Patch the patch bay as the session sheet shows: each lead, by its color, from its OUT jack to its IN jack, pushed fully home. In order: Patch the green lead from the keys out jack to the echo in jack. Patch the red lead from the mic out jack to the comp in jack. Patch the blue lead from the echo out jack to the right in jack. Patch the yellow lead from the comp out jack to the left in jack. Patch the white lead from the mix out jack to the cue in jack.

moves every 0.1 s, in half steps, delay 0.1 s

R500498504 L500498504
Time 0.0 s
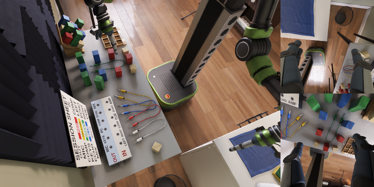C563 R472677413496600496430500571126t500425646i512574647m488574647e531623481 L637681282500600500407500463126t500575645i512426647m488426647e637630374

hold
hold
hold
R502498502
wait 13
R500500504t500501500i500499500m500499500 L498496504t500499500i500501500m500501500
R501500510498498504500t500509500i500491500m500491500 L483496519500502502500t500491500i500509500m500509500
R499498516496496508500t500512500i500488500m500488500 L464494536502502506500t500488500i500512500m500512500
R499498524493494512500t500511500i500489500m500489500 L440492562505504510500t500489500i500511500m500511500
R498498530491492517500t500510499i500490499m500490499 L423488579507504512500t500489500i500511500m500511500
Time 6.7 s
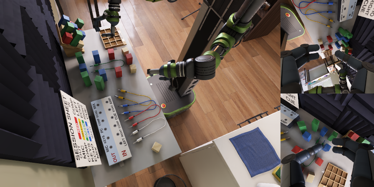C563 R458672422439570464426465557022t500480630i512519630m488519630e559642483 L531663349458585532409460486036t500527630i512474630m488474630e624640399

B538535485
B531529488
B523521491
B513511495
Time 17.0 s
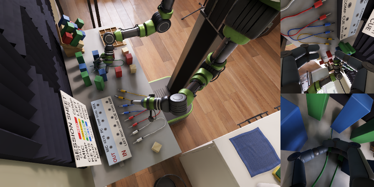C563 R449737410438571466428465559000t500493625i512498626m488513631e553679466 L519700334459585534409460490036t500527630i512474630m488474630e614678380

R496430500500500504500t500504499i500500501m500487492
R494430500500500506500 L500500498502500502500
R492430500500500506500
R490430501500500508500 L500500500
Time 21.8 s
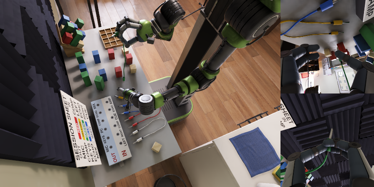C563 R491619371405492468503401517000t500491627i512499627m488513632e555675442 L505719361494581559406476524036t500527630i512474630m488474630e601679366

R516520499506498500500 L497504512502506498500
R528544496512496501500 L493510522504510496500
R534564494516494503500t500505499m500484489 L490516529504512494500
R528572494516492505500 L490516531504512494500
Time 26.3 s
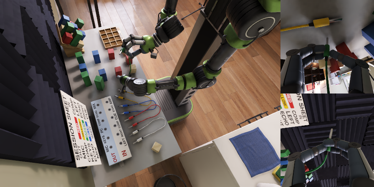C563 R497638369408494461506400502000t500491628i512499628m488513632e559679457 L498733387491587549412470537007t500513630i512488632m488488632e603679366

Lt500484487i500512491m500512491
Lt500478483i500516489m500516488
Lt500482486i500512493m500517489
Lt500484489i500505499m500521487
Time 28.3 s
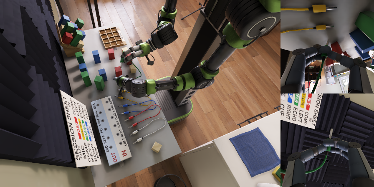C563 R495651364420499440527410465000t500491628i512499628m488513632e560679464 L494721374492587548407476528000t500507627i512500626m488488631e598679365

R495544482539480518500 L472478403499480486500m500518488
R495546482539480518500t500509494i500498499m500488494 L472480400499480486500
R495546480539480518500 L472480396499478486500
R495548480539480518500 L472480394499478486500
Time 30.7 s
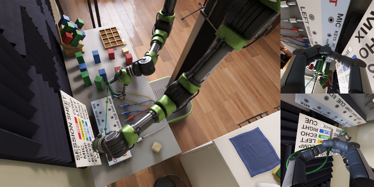C563 R483695341451553431586518452000t500494626i512497626m488514632e554678452 L477715293498590543407514466000t500507627i512500626m488488630e561663332

R496512496512494507500 L502516506
R498506498508496506500 L502510506t500490495i500504497m500521484
Rt500514489i500493496m500479488 Lt500493497i500502498m500519486
R500500502t500511492i500496497m500482490
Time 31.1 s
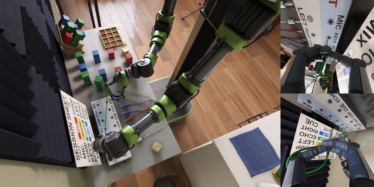C563 R482697340451556433587523456000t500494626i512497626m488514632e554678451 L477718294498590543407514466000t500508627i512500626m488488630e561663332

Rt500508495i500498499m500485492 Li500501498
Rt500507496i500499499m500486493
hold
hold
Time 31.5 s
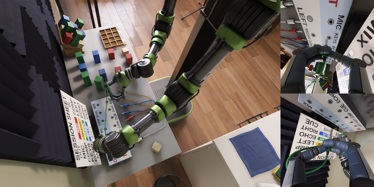C563 R482697340451556433587523456000t500493627i512499627m488514633e554678451 L477718294498590543407514466000t500508628i512500626m488488630e561663332

hold
L500496504
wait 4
R502498504 L500500504498500502500
L500502504496500504500t500493497i500502497
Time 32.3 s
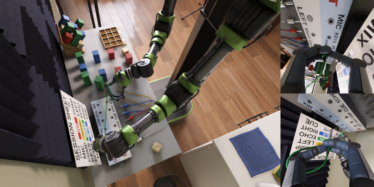C563 R482697340451556433587523456000t500493627i512499627m488514633e554678451 L477718294498591542407514466000t500508628i512500626m488488630e561663332

L500506506494500508500
R500498504 L500508508495500512500
L500510508493500514500i500501498
L500512508493500514500
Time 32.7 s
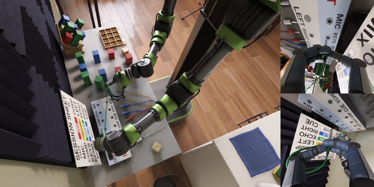C563 R482697340451556433587523456000t500493627i512499627m488514633e554678451 L477720295493592540406508466000t500508628i512500626m488488630e564666335

L500512506
L500514506496500506500
L500512504
L500514504
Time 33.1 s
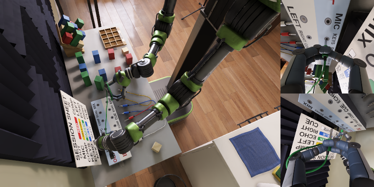C563 R482697340451556433587523456000t500493627i512499627m488514633e554678451 L477722295489592537406502465000t500508628i512500626m488489630e566667336

L500512502
L502510502
L502508504
L502506504
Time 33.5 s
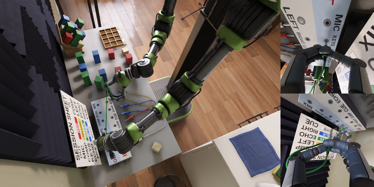C563 R482697340451556433587523456000t500493627i512499627m488514633e554678451 L476724295488592537406502465000t500508628i512500625m488488630e566667336

hold
hold
hold
Lt500487490i500501499m500514494
L500502502
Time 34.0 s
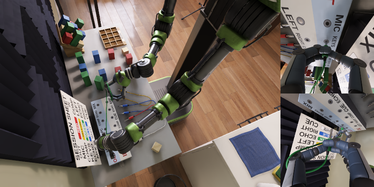C563 R482697340451556433587523456000t500493627i512499627m488514633e554678451 L476725296488592537406502465000t500508628i512500625m488488630e566667337

L500504502
L498510500i500503498m500516491
L498514500t500486489i500504497m500518490
L500520500t500485487i500506497m500519489
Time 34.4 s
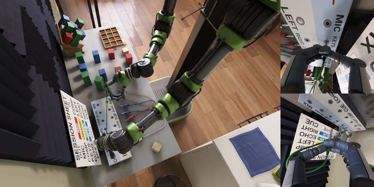C563 R482697340451556433587523456000t500493627i512499627m488514633e554678451 L476725296488592537406502465000t500507626i512499625m488488631e566667336

L500522500t500484486i500506496m500520488
Rt500508495i500497498m500485492 L500522500t500483487i500507496m500521488
Rt500511493i500495497m500483491 L500524500
Rt500512491i500493496m500481489 L502528502
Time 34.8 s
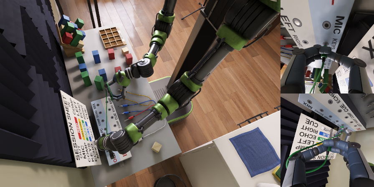C563 R482697340451556433587523456000t500493627i512499627m488514633e554678451 L476728296488592537406502465000t500505625i512500624m488487630e565666336

R500498502t500514489i500492494m500480488 L504532502
Rt500516487i500491493m500478486 L504532502
Rt500518485i500490492m500476484 L504528502
Ri500490493m500476485
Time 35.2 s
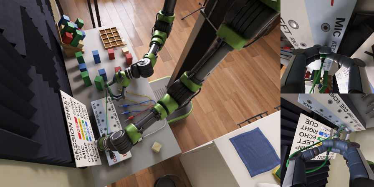C563 R482697340452556433587523457000t500494627i512497626m488514633e554678451 L476731296488592537406502465000t500504624i512500623m488487631e565666336

L506518504t500487491
hold
hold
L506508504
L506498504i500506499
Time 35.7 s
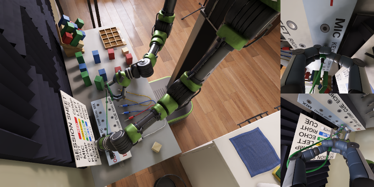C563 R482697340452556433587523457000t500494627i512496626m488514633e554678451 L476731296488592537406502465000t500504624i512500623m488488631e565666336

L506496504t500493496i500500502m500515492
Lt500506502i500489505m500503497
L506498504500500500500t500515505i500482506m500494499
Lt500516506i500480507m500493499
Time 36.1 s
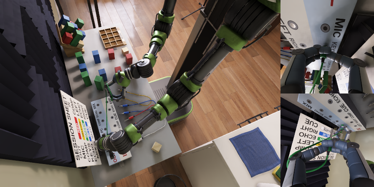C563 R481697340452556433587523457000t500494627i512496626m488514633e554678451 L476731296489592537406503465001t500509626i512497624m488486632e565667336

Lt500512504i500479507m500494499
Lt500507502i500483505
Lt500505501i500495502m500499500
L498494500t500506500i500500499m500499500
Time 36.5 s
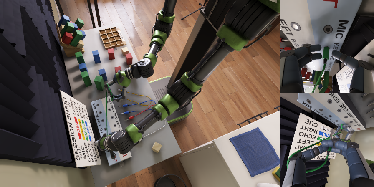C563 R482697340452556433587523457000t500494627i512496626m488514633e554678451 L477731296489592537406503465025t500520630i512476632m488480631e566667336

L502486494t500506500i500503499m500499500
R500498504500502500500 L509474485
R494504504502506502500 L515452475
R488512505504510502500 L518430471
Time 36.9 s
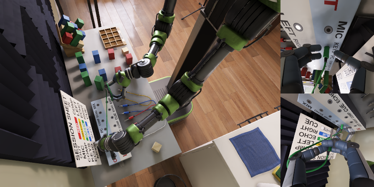C563 R481697340451556433587523456000t500494627i512496626m488514633e554677451 L478728294488592537406502465029t500525630i512479631m488479631e566667336

R482520505506514502500 L517402475t500498500
R480526503508518502500 L513382479i500499500m500499500
R478534501510522503500 L514372473
R480542497512526503500t500516487i500492494m500476486 L520378461500502500500
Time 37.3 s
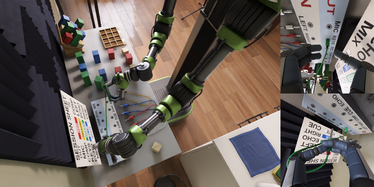C563 R478702340445558441582526449000t500494627i512496626m488514633e552676446 L480711289488592537406502465028t500524630i512478631m488479631e567666334

R485550491514528505500t500513490i500494496m500479488 L534400436
R495556486514530505500t500510493i500497498m500482490 L545426417502500500500
R501556488512524505500t500507496i500499500m500485493 L545452419
R506552494m500485492 L538470436500498500500
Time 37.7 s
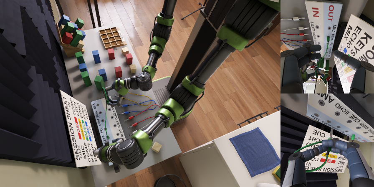C563 R476711338435561455572533439000t500494627i512498627m488514633e550673435 L486697277488592537406502465028t500523630i512478631m488478631e566663326

R504544500 L528482458
R502536504 L519488475
R500522504 L511492487
hold
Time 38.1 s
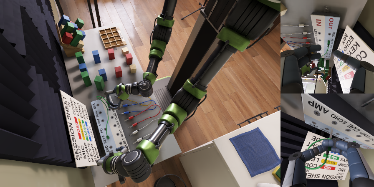C563 R476718338433561457571534438000t500493627i512498628m488514633e550672432 L490695271488592537406502465028t500523630i512478631m488478631e566661323

hold
hold
hold
hold
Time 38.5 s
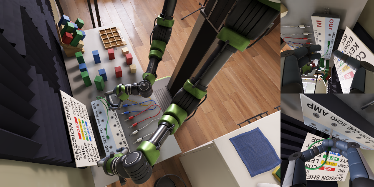C563 R476718338433561457571534438000t500493627i512498628m488514633e550672432 L490695271488592537406502465028t500523630i512478631m488478631e566661322

R500500502500500498500
R500502502500500496500
R500504502500500492500
R500508502497500488500
R498510502497500488500
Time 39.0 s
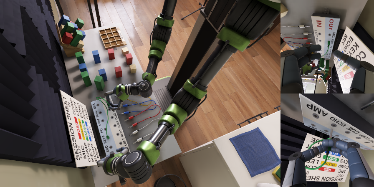C563 R476719338435563457572532438000t500493627i512498628m488514633e549671432 L490695271488592537406502465028t500523630i512478631m488478631e566661322

R498512502
R500512502
R500512502
R502512502
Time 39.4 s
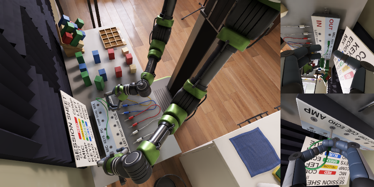C563 R476721338438565457573528438000t500493627i512498628m488514633e549671432 L490695271488592537406502465028t500523630i512478631m488478631e566661322

R502510502
R502508504
R500506504
R500504504
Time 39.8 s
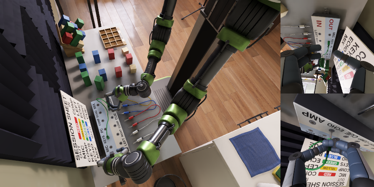C563 R476723338438565457573528438000t500493628i512498628m488514633e549671432 L490695271488592537406502465028t500523630i512478631m488478631e566661322

hold
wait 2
R502500502
R500502502
R500506504
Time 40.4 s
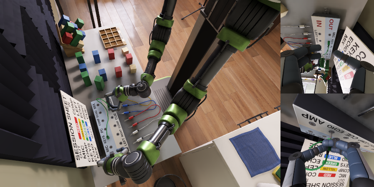C563 R476724338438565457573528438000t500493628i512498628m488514633e549671431 L490695271488592537406502465028t500523630i512478631m488478631e566661322

R500512504
R500516506t500510493i500496497m500483491
R500520506t500512491i500494495m500482489
R500524506t500514489i500493494m500480488
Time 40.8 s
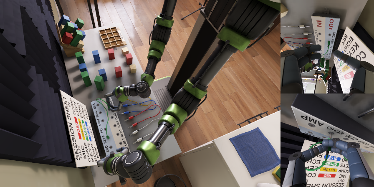C563 R476726338438565456573528438000t500493627i512498627m488514633e549671431 L490695271488592537406502465028t500523630i512478631m488478631e566661322

R498522504t500516488i500492494m500478487
R500528506t500517486i500491493m500476485
R500532506502500498500t500518485i500490493
R502536506
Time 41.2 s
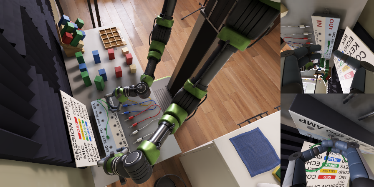C563 R475728338437564456573528437000t500494626i512496626m488514633e548670430 L490694271488592537406502465028t500523630i512478631m488478631e566661322

R500532504
R502526506
hold
hold
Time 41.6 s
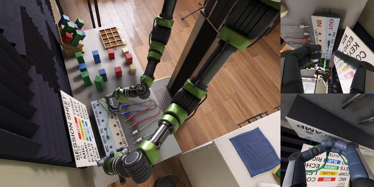C563 R475730338437564456573527437000t500494626i512495626m488514632e548670429 L490694271488592537406502465028t500523630i512478631m488478631e566661322

hold
R502510506
R502500506t500514490i500494495m500481490
R502498506t500505497i500498498m500493497
Rt500499500i500501500m500500501
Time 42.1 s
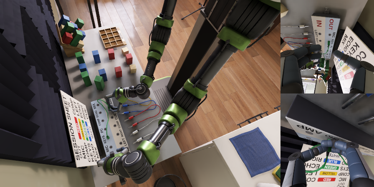C563 R475730338438565456573527437000t500494626i512495626m488514632e548670430 L490695271488592537406502465028t500523630i512478631m488478631e566661322

Rt500498500i500502500m500502500
Rt500497500i500502500m500503500
Rt500496500i500503500m500504499
Rt500490502i500515502m500508498
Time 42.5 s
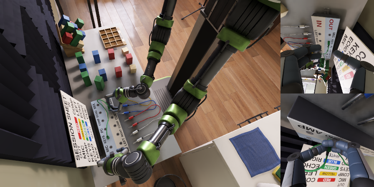C563 R475730338438565457573528438000t500491626i512498626m488517633e548670430 L490695271488592537406502465028t500523630i512478631m488478631e566661322

Rt500491503i500516503m500507498
Rt500493502i500520504m500502498
Ri500519504m500497499
R504502504t500496501i500519504m500498500 L502498502498500500500
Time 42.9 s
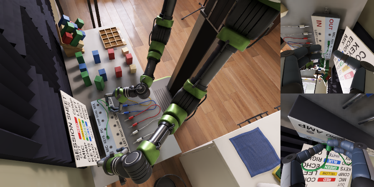C563 R475729338438565457573528438018t500482628i512512628m488522631e548670430 L490694271488592537406502465028t500523630i512478631m488478631e566661322

R511494509i500517503 L504500498492504502500
R519482515i500514503 L510500493484508505500
R525458519 L517500489475514510500
R529434520i500502501 L523500485465516514500
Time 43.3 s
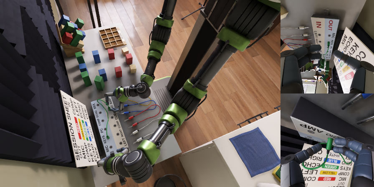C563 R477728339438566457573528438029t500479629i512529631m488521631e550672433 L491695270488594533406499467028t500523630i512478631m488478631e568662324

R525410519i500493500 L525500484461518516500
R519396515i500502500 L525500484459520514500
R513390511498500500500t500499500i500493499m500501500 L519500485457520513500
R511394509496498500500 L513500487457520511500
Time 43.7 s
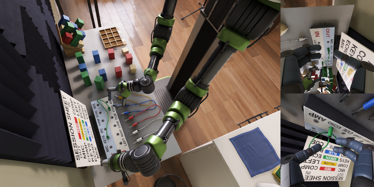C563 R481713342438566457573528438029t500478629i512528632m488521631e552674439 L495695266482597513403485479028t500523630i512478631m488478631e573667329

R508410508492496498500t500499500 L504498492456518509500
R506428508488492497500m500501500 L498498498456518507500
R506450508488490497500 L492496502458516505500
R506462508486490497500 L490496503464514502500
